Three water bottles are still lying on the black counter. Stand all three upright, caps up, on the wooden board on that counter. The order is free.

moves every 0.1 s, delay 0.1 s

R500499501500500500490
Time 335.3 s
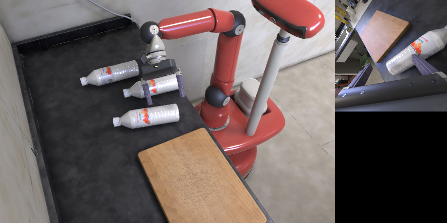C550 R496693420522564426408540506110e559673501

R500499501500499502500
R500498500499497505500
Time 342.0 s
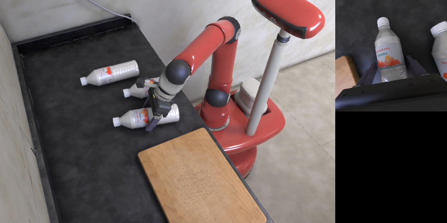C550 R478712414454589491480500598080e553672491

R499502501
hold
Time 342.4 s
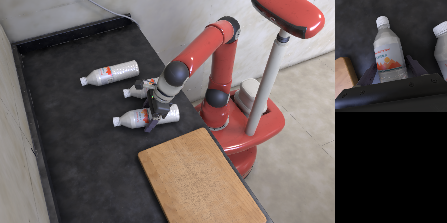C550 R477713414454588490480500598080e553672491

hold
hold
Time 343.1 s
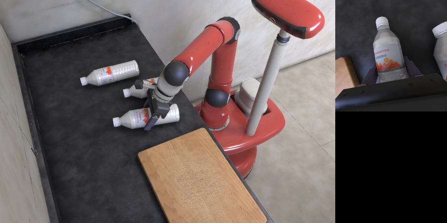C550 R477713414454589491480500598064e553672491

R500470501
R501466501
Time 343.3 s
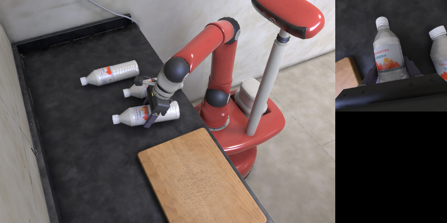C550 R477708414454589491480500598064e552672490

R501469501
R501477501
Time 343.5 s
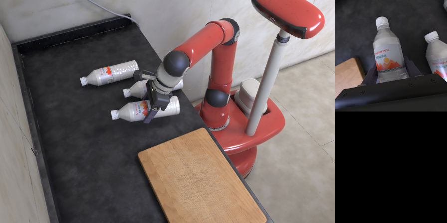C550 R477701414455589491480500598064e552673489

R500487501
hold
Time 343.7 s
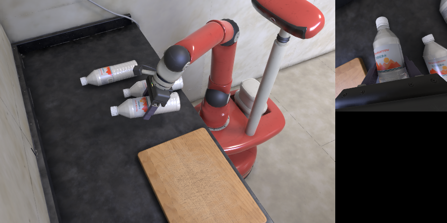C550 R477698413454589490480500598064e551673488

hold
hold
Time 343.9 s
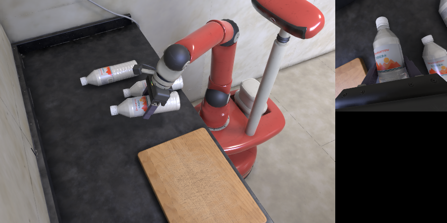C550 R477697413454588491480500598064e551673487

R503494499
R506489495500500501500
R512481487498499504500
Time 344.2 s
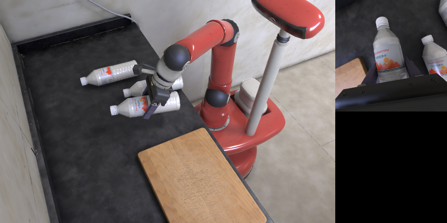C550 R477697413454588491480500598064e551673487

R517476479497498508500
R520475474495497513500
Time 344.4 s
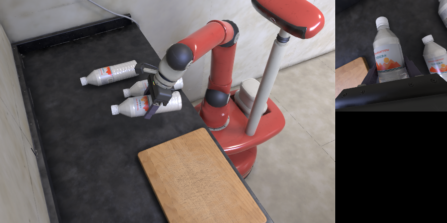C550 R479694411452587490480500598064e551673486

R521477471493497516500
R521480471492496517500
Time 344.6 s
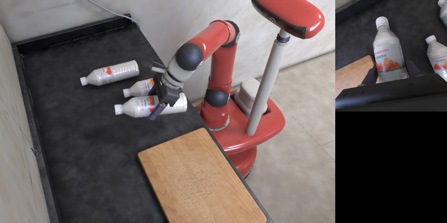C550 R483689405445583486478501598064e552673486

R522481470492496517500
R523485469492496517500
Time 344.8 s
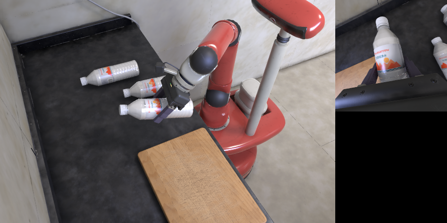C550 R487685399436574481475504597064e553673487

R524486468492496518500
R524487469493496518500
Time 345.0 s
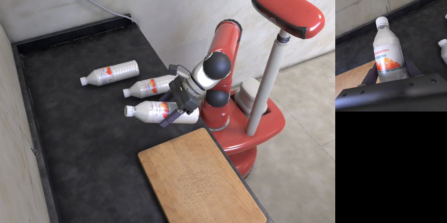C550 R491682392428565475472506596064e554673487

R524488469493496517500
R524490468492496517500
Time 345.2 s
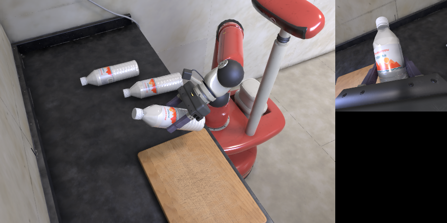C550 R496680386421553470469507595064e555673487

R524491468492495518500
R526491469493495518500
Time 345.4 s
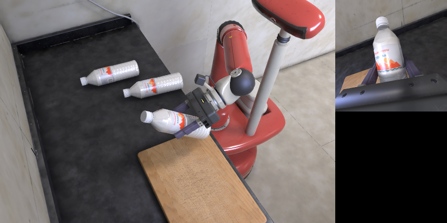C550 R501678379416542465465508593064e555673485

R526490469493496518500
R526491469492496518500
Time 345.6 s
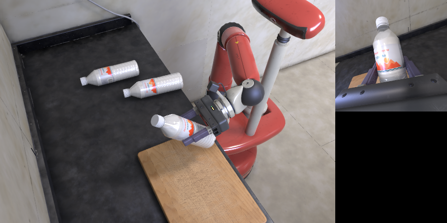C550 R506676372413529460461508592064e556673482

R525492469492496518500e507504476
R526493470492496518500
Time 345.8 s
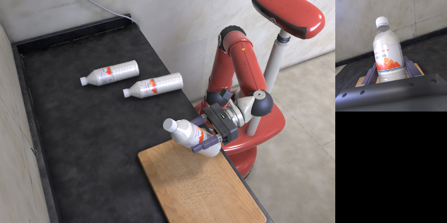C550 R511675365411515457458508590064e556674478

R528493469493496518500
R526494470493496518500
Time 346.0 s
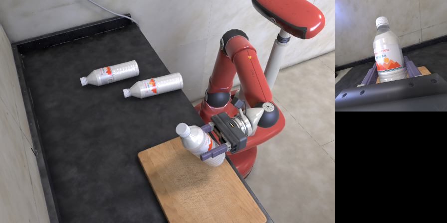C550 R517674359411501454454507589064e558675473

R526494470493496517500
R527496470492496518500
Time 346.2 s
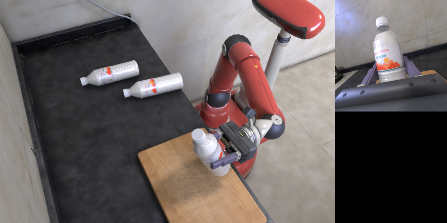C550 R522673352413488452451506587064e559676467

R528497469492496518500
R528501468493496517500
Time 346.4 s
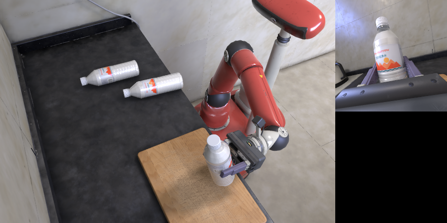C550 R528672346417475451448504585064e561678461

R528504469494497515500
R523513475496498510500
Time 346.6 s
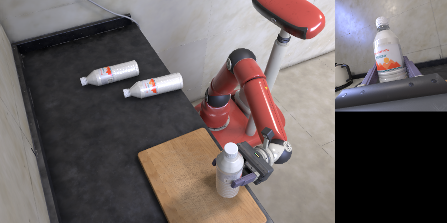C550 R533673339422462450445502584064e563682454

R515518484498499505500
R506517494
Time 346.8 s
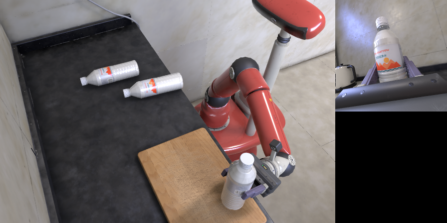C550 R539676333426455450444500583064e565685447

R502512499
R500507501
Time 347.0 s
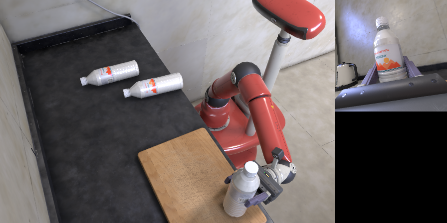C550 R540680331427454450444500583064e566687444

R500504501499500500500
hold
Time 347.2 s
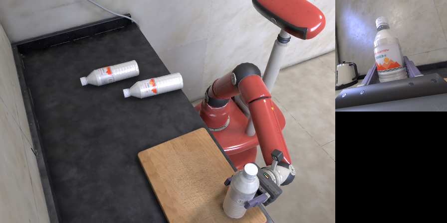C550 R540681331427453450444500583064e566687444

hold
R500505500501500500526
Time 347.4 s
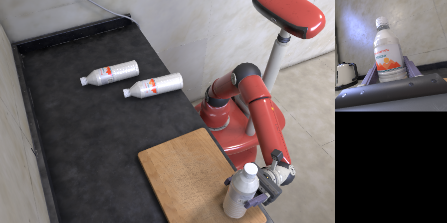C550 R541681331427453450444501583064e566687444

R501504500
hold
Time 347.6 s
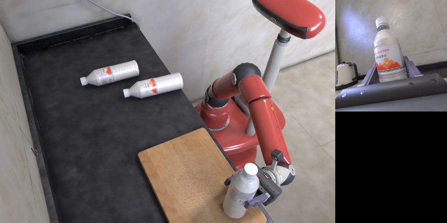C550 R540681331427453450444500583066e566687444

R502499502
R504499505
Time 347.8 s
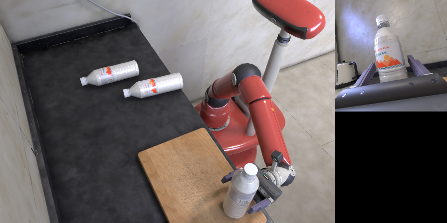C550 R541682331427454450444500583090e566687444

R509499508
R517496514
